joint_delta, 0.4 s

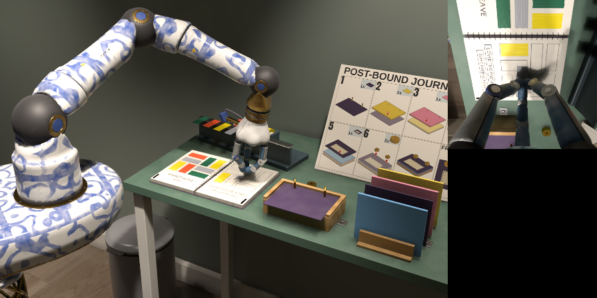R joints -29 64 -60 88 63 76 -45, 558 -23 53, -10 18 -98, 100 -1 -10, 0, tips 0 -5 147, 5 4 148, -8 5 146. Torso joints 508. Base. Camera -172 -1185 762, 45 78 -43, 86 -50 -1

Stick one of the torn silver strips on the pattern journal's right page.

R359503436609504333526501t500512493i484489489m513492492 B500500500
